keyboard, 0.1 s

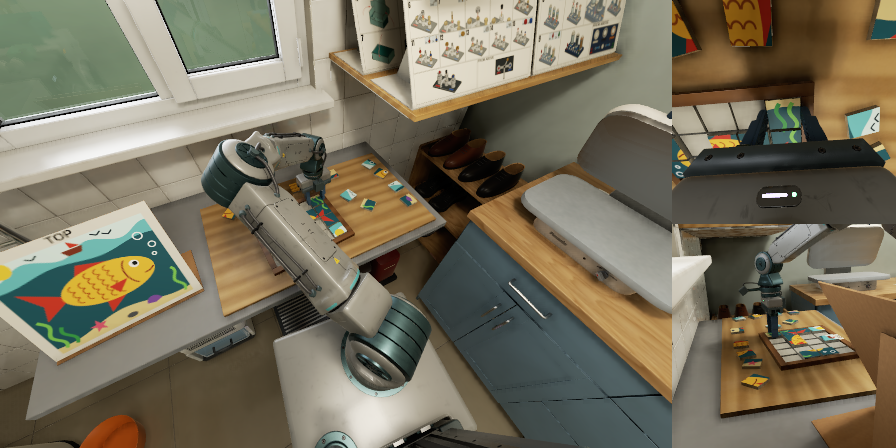R -76 658 627, 0 100 0, 85 0 52, 47. Camera 1537, 0 79 61, 100 0 0

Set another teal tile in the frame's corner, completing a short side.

> z10
